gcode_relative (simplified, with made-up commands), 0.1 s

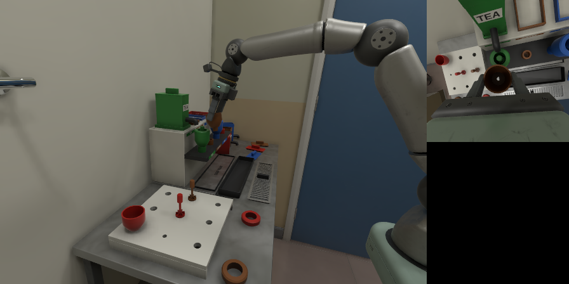R 654 -143 296, 31 4 -95, -10 -99 -8, 56. Base. Camera 438 548 437, 28 -91 -31, -95 -31 3

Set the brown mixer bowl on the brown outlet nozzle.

G91 G1 X1.2 Y-22.3 Z-2.1 A0.3 B-1.5 C0.2 S46.5
